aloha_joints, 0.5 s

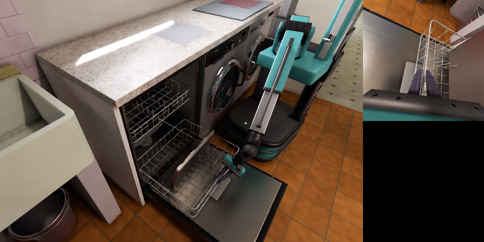R joints -19 54 208 -43 -36 35, 743 126 280, 51 -25 -82, 16 -91 37, 16. Torso joints 408. Camera 1312 440 1333, -49 -54 -69, -74 67 0
[-0.333, 0.943, 0.208, -0.745, -0.630, 0.612, 0.12, 0.408]

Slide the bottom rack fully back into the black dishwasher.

[-0.332, 0.943, 0.208, -0.747, -0.630, 0.614, 0.12, 0.408]
